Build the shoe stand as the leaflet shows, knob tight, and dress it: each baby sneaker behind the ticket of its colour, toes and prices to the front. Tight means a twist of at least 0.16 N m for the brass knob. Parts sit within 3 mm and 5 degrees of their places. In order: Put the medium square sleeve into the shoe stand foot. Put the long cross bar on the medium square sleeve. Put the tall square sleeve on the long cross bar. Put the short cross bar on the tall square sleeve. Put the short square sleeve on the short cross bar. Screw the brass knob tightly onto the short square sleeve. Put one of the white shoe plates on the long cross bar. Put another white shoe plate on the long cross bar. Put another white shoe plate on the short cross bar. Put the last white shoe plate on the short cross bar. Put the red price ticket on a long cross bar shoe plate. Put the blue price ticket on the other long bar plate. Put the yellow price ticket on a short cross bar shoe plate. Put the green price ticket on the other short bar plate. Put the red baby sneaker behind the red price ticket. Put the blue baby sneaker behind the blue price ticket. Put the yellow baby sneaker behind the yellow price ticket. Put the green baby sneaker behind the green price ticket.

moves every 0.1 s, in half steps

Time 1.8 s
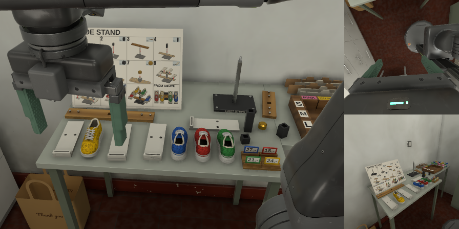C536 R472574334500600500598500479110e560499311

R501500501
B504498503
B516495510
B531490519
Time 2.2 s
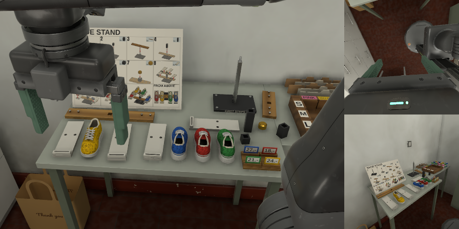C536 R473574334501600501598499480110e561499313

B543486526
B550484531
B551484532
B547485530
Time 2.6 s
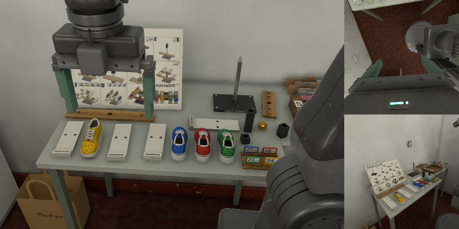C536 R482574349500600500599500490110e570499333

B537488524
B524492516
B510496506
hold
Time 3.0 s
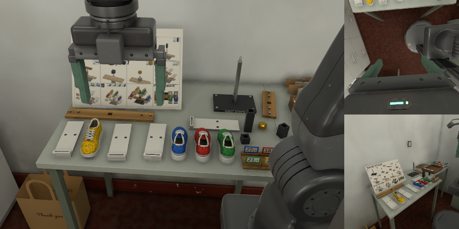C536 R485574355500600500600500494110e575499345

hold
hold
hold
hold
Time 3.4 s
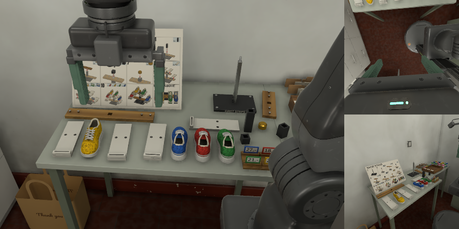C536 R484574354500600500600500494110e575499345

hold
hold
R509486505499502501460
R519480515497504500460
R541502532494510500460
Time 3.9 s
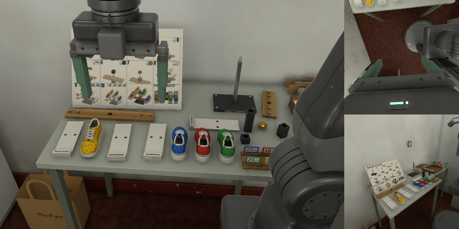C536 R486572356500600499600500492109e577500345

R561534549490516502460
R573548557487518502460
R573552560487518502475
R572554558489518503500
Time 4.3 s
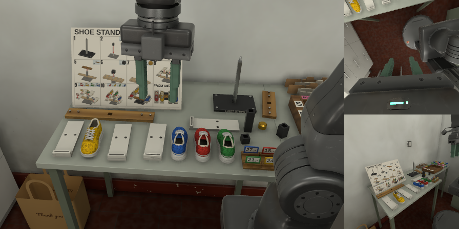C536 R499580366499600491598500481044e585501340

R572552558489516503500
R572552558490516502500
R570554560490518502500
R570554560490518505500
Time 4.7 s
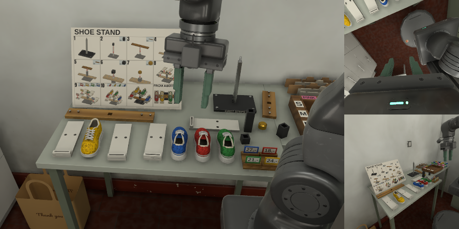C536 R516593380494598482594500467044e584501333

R572552558490518505500
R572552561492518503500
R570554562492518503500
R570554560489518503500
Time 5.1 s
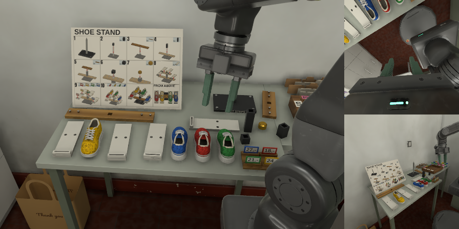C536 R530603391487596476590501455044e572500335

R572554561490518505500
R572554561490518505500
R572554561490516505500
R570554562492516506500
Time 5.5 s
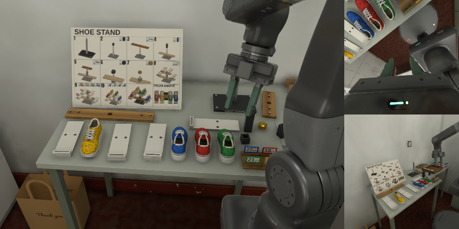C536 R547616406478593470582500442044e563500354

R569552561492518506500
R570552560492518506500
R572554561492518506500
R570554562492518506500
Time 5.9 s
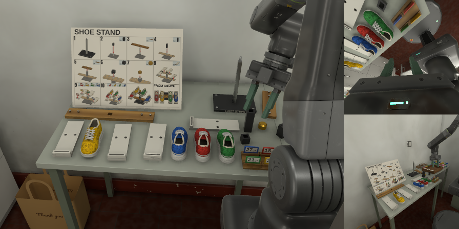C536 R562628419468589467573500431044e566505379

R569552561493516507500
R569552561493516507500
R569552558492518509500
R569552558493518510500
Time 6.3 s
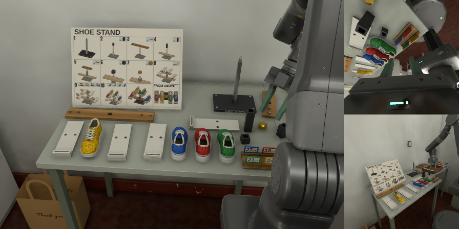C536 R577639433458584466563500422044e577516401

R569552558495518509500
R567552557495518509500
R564550557495516509500
R557548550496514507500
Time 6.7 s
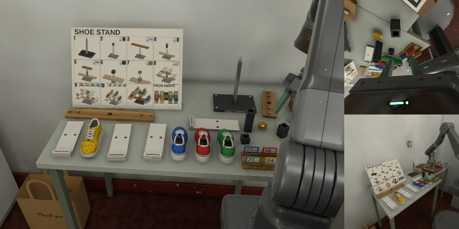C536 R592651446448579468552500415044e591531417

R545544539497512506500
R528536523499508504500
R510526510
R499512501
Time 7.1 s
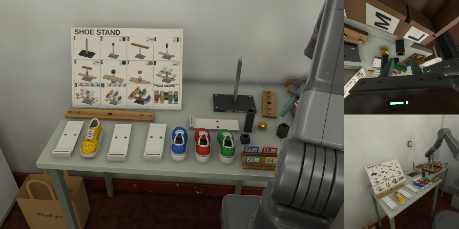C536 R599659452443576470547500412044e598541423

hold
hold
hold
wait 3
R498498496
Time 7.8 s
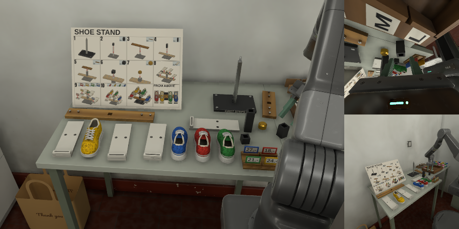C536 R599660452443577470547500412044e598541423

hold
hold
hold
R490512496500502500496
R484524494500504500500
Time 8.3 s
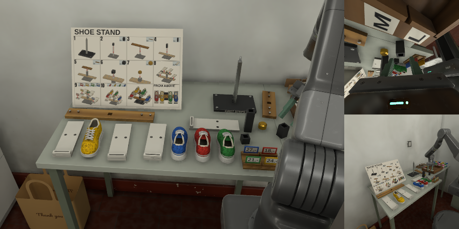C536 R599660452443577470547500411044e598541424

R487536493
R494540497
R499534499
R499522499
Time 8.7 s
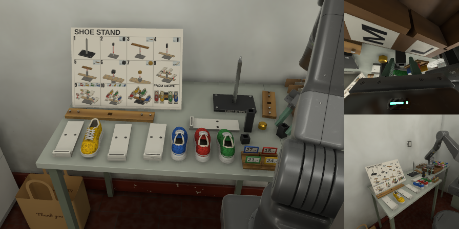C536 R597668451442576471545500411040e599546427

R499510499
hold
hold
R499498499500500500474
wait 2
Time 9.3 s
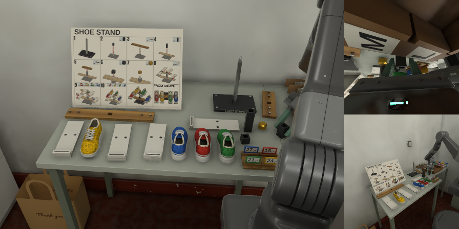C536 R597670451442576471545500411040e599547428

hold
hold
hold
hold
hold
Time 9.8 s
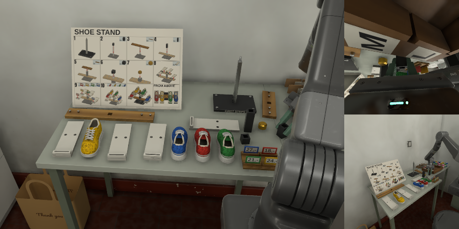C536 R597670451442576471545500411025e599547428

R499484499
R497466500500502500500
R491444513500506500500
R484430529500510500500
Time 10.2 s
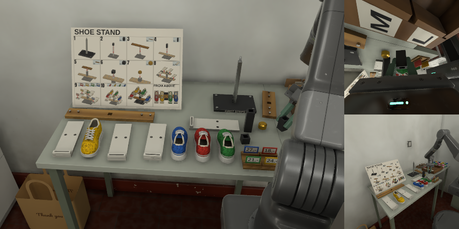C536 R596661453442577473542500409025e597542425

R475426548500516500500
R468428561500520500500
R469430566500522500500
R469432566500524500500
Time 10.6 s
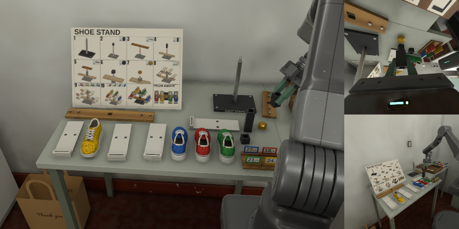C536 R589646467439577482528500404025e592535420

R469432566501524501500
R467430565501522501500
R469430566500522500500
R469432566500524500500
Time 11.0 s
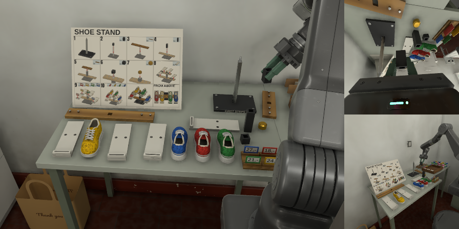C536 R582631482437577493511499401025e587531418

R469432566501524501500
R470434565501522501500
R472440556500518500500
R476454546500516500500
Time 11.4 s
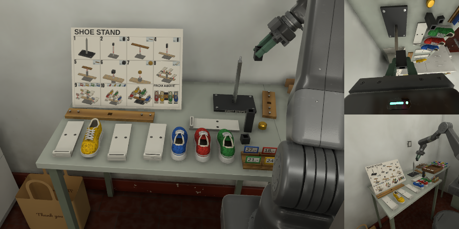C536 R576618495436577502496499400025e583529417

R487480529501512501500
R493502513
R496506504
R497502500
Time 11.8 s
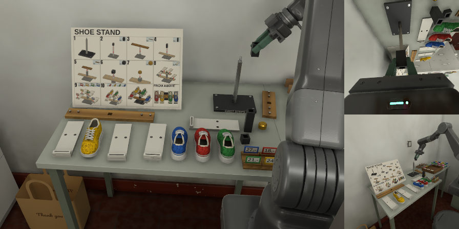C536 R575617499436577505492500400025e582529417

hold
hold
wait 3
R487498499
R470498500
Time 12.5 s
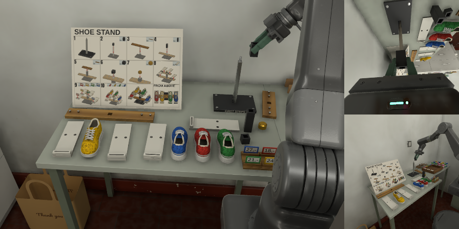C536 R573617499436577505492500400025e582529417

R453498500
R446500502
R460512501
R479524499
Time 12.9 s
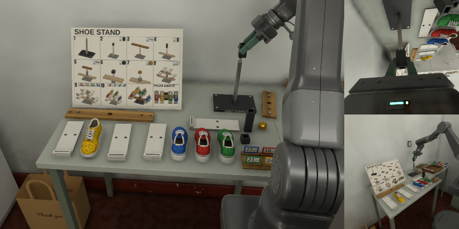C536 R564619499436577505492500400025e577528417

R493524499
R499518499
R501512499501500499500
R501510499
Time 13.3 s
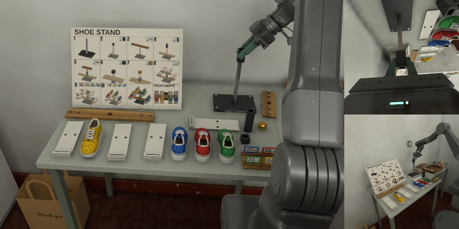C536 R563623500436577505492500400025e577530419

hold
hold
hold
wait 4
R501514496
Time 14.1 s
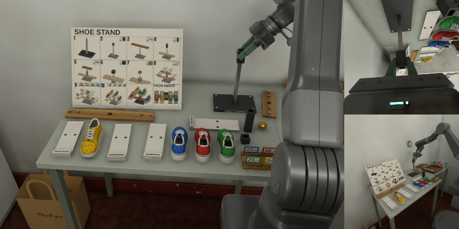C536 R563624500436577505492500400025e577530419

R501532496
R501554499
R500570497
R500578497500498500500
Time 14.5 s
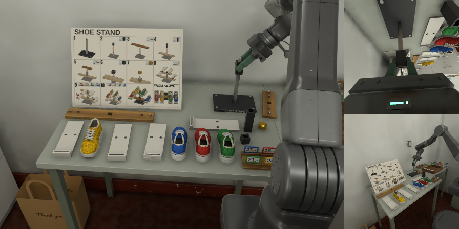C536 R563637500436577505492500400025e578535423

R500576497
R500576497
R500576497
R500576497500500500500
